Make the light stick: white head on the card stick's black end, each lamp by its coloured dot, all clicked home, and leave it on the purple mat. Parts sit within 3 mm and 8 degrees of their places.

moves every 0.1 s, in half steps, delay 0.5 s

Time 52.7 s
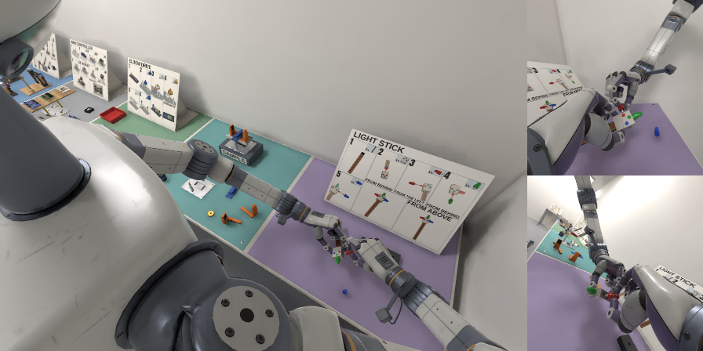C550 R558682325465577553462437567001t517534606i519555608m507545563r490543556l478542551e570597238 L551686328543562434419559503016t515476624i515435625m507456566r490458559l478459553e446628374

R492506500
R494504501
hold
L500500500
hold
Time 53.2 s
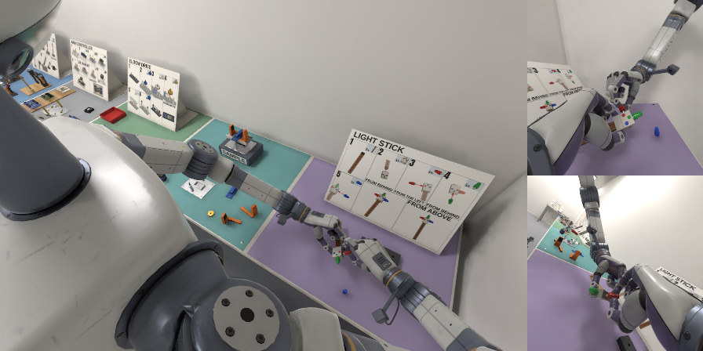C550 R557682324468578554460438567001t517534606i519555608m507545563r490543556l478542551e570597237 L551686328543562434419559503016t515476624i515435625m507456566r490458559l478459553e446628374

hold
Rt500504498i501496498
Rt500501500i500499500
Rt500498500i500502500
Rt500495500i499505500
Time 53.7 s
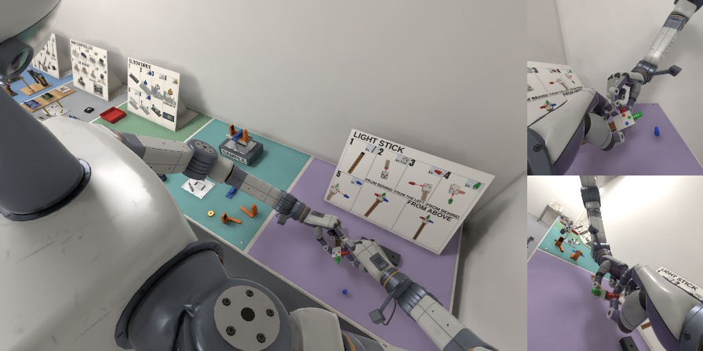C550 R556683324468578554460438567001t517534606i519555608m507545563r490543556l478542551e570597237 L551686328543562434419559503016t515476624i515435625m507456566r490458559l478459553e446628374

Rt500493500i499510499m500499503r500499502l500499501
Rt500496500i499508500m500499506r500497503l501497503
Rt500499500i499504500m500498507r500498506l501498505
Rt500502500m499500506r500499504
Ri500499500m499500505l500500502
Rr500500502l500500502
Rm500500502
